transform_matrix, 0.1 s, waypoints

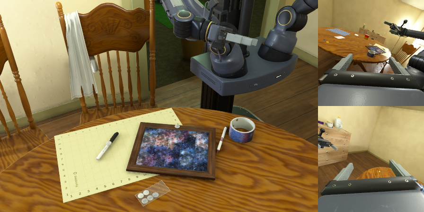R 373 -357 339, 83 55 -7, 53 -74 42, 110. L 426 46 210, 12 -99 -7, -96 -13 26, 110. Camera 1018 -1019 779, -70 37 -61, 48 88 -2
right matrix: -0.178 0.528 0.830 0.373 0.384 -0.739 0.553 -0.357 0.906 0.417 -0.071 0.339; gripper: 0.110
left matrix: 0.265 -0.957 0.120 0.426 -0.037 -0.134 -0.990 0.046 0.964 0.258 -0.071 0.210; gripper: 0.110

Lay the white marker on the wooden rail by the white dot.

right matrix: -0.169 0.571 0.804 0.366 0.478 -0.666 0.573 -0.380 0.862 0.481 -0.161 0.332
left matrix: 0.264 -0.957 0.120 0.425 -0.036 -0.134 -0.990 0.046 0.964 0.257 -0.070 0.209
